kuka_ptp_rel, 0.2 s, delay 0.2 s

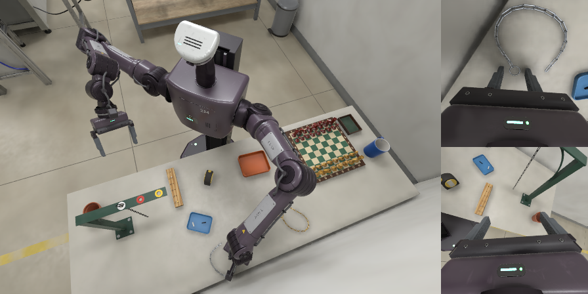R joints 20 104 26 142 -67 28 -89, 384 -205 327, 51 36 -78, 84 -41 36, 110. L joints -60 143 23 87 -43 26 -52, 531 354 12, 0 0 -100, -15 -99 0, 46. Torso joints 609. Base. Camera 544 251 1025, -41 -14 -90, -40 92 3

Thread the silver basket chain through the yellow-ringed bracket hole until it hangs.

L: PTP_REL {A1 0.09, A2 -0.11, A3 -0.05, A4 0.09, A5 0.03, A6 -0.08, A7 -0.03}
L: GRIP(0.2)
